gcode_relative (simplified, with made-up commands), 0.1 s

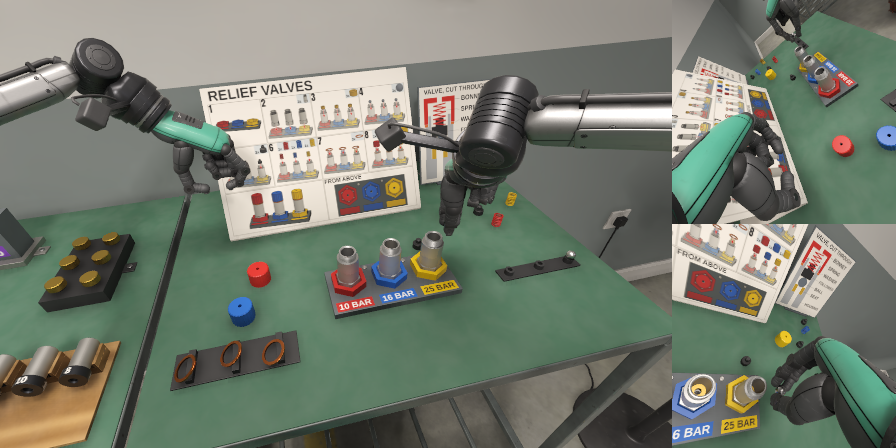R 573 -8 122, 0 -1 -100, 100 -1 0, 7, tips 15 34 124, 24 55 126, 6 58 126, -10 43 58, -21 41 53. L 521 361 152, 0 0 -100, -51 86 0, 13, tips 17 -27 107, 17 -67 108, 6 -43 74, -10 -41 66, -22 -40 59. Base. Head 18 30. Camera 153 28 433, 74 26 -62, 30 -95 -5

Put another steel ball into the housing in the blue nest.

T1 G91 G1 X-7.1 Y18.1 Z0.7 A0.0 B0.0 C0.0 S0.0
